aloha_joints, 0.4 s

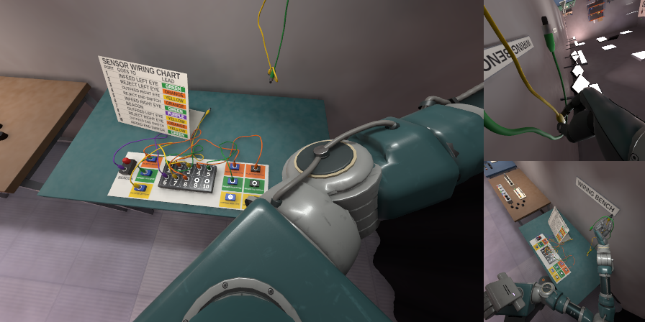R joints 52 120 -39 110 92 23 -91, 451 -499 771, 65 -45 62, 57 82 1, 2, tips 13 35 124, 16 58 126, 7 45 63, -10 43 56, -22 41 51. Torso joints 855. Base. Head -44 64. Camera 95 -51 695, 32 -30 -90, -70 -72 0
[0.902, 2.100, -0.676, 1.917, 1.601, 0.394, -1.583, 0.02, 0.013, 0.035, 0.124, 0.016, 0.058, 0.126, 0.007, 0.045, 0.063, -0.010, 0.043, 0.056, -0.022, 0.041, 0.051, 0.855, 0.000, 0.000, 0.000, -0.770, 1.115]

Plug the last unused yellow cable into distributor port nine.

[0.681, 2.155, -0.451, 1.772, 1.301, 0.443, -1.139, 0.00, 0.018, 0.062, 0.113, 0.021, 0.031, 0.113, 0.006, 0.045, 0.064, -0.010, 0.043, 0.057, -0.022, 0.042, 0.052, 0.854, 0.000, 0.000, 0.000, -0.769, 1.114]
